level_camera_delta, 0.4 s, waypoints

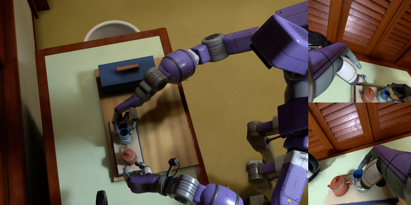R -135 1548 740, -6 62 -78, -100 0 7, 17, tips 15 26 124, 15 70 125, 6 45 63, -10 42 56. L -95 1426 554, -33 57 75, 91 0 41, 10, tips 15 -29 125, 15 -64 125, 6 -43 74, -10 -40 66. Base. Camera 2438, -1 87 48, 100 2 0

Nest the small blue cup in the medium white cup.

R500510500500500500485t501510498i501489497m500500500r500500501 L501499499500500500499t501499500i500500500m500500500r500500500 B500500500
